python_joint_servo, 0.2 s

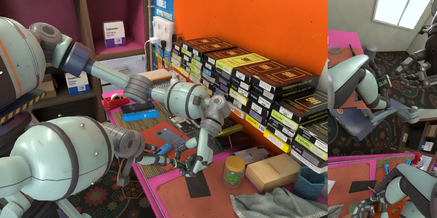R joints 99 21 -114 104 94 -26 -104, 522 93 195, 68 53 -51, -73 39 -56, 0, tips 15 37 125, 24 53 125, 6 51 125, -10 41 62. L joints 53 23 -36 60 95 -95 -13, 555 116 161, -68 -34 -65, -54 83 13, 19, tips 17 -22 107, 17 -69 108, 6 -43 70, -10 -41 62. Torso joints 417. Camera 687 -360 671, -29 79 -53, 94 34 0
right.servo_j([1.735, 0.359, -1.988, 1.808, 1.641, -0.456, -1.808])
right.gripper.move(0.000)
right.move_thumb(0.015, 0.037, 0.125)
right.move_index(0.024, 0.053, 0.125)
right.move_middle(0.006, 0.051, 0.125)
right.move_ring(-0.010, 0.041, 0.062)
left.servo_j([0.932, 0.395, -0.632, 1.042, 1.662, -1.656, -0.234])
left.gripper.move(0.019)
left.move_thumb(0.017, -0.022, 0.107)
left.move_index(0.017, -0.069, 0.108)
left.move_middle(0.006, -0.043, 0.070)
left.move_ring(-0.010, -0.041, 0.062)
torso.move(0.417)

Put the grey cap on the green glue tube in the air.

right.servo_j([1.727, 0.355, -1.984, 1.795, 1.648, -0.458, -1.821])
right.move_thumb(0.016, 0.040, 0.123)
right.move_index(0.023, 0.050, 0.124)
left.servo_j([0.933, 0.394, -0.632, 1.041, 1.662, -1.656, -0.235])
left.gripper.move(0.017)
left.move_thumb(0.017, -0.024, 0.107)
left.move_index(0.017, -0.067, 0.107)
left.move_middle(0.006, -0.043, 0.069)
